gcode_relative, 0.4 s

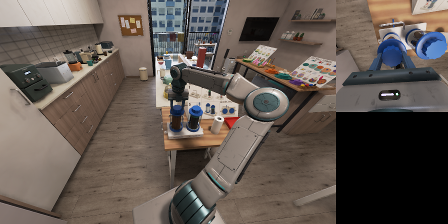R 479 -144 212, 1 -1 -100, -35 -94 1, 54. Base. Camera 2 117 622, 72 -30 -63, -39 -92 0

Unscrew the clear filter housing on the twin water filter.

G91 G1 X-0.1 Y-0.3 Z2.5 A-0.4 B-0.1 C23.1 S15.5
